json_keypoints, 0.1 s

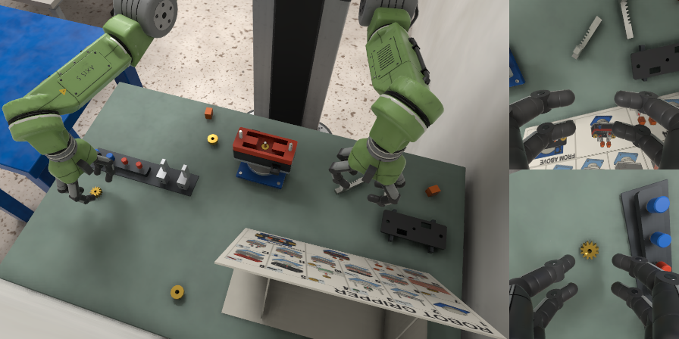R 579 -326 860, 0 0 -100, -97 25 0, 40, tips 18 -28 147, 18 28 147, -18 28 147, -18 -28 147. L 452 259 950, 0 0 -100, 25 97 0, 38, tips 18 27 131, 18 -27 130, -18 -27 131, -18 27 130. Base. Camera 819 149 1603, -46 -15 -88, -30 95 -1
{"right": {"points": [579.0, -326.0, 980.3, 607.8, -333.0, 860.2, 549.8, -318.4, 860.4], "thumb": [18.4, -28.1, 146.8], "index": [18.4, 27.7, 146.6], "middle": [-18.4, 27.7, 146.7], "ring": [-18.4, -27.8, 146.8]}, "left": {"points": [452.3, 258.9, 1069.8, 459.3, 286.9, 949.8, 445.1, 231.0, 949.8], "thumb": [18.4, 26.9, 130.8], "index": [18.4, -26.7, 130.5], "middle": [-18.4, -27.0, 130.9], "ring": [-18.4, 27.3, 130.5]}, "base": [0.0, 0.0, 0.000]}

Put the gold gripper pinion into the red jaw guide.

{"right": {"points": [580.5, -325.3, 974.0, 610.0, -332.9, 854.0, 551.2, -317.8, 853.9], "thumb": [18.4, -28.3, 146.9], "index": [18.4, 28.4, 146.7], "middle": [-18.4, 28.1, 146.8], "ring": [-18.4, -28.2, 146.9]}, "left": {"points": [452.7, 258.5, 1069.7, 459.7, 286.6, 949.7, 445.5, 230.6, 949.7], "thumb": [18.4, 26.8, 131.0], "index": [18.4, -26.6, 130.5], "middle": [-18.4, -26.8, 130.8], "ring": [-18.4, 27.6, 130.8]}}
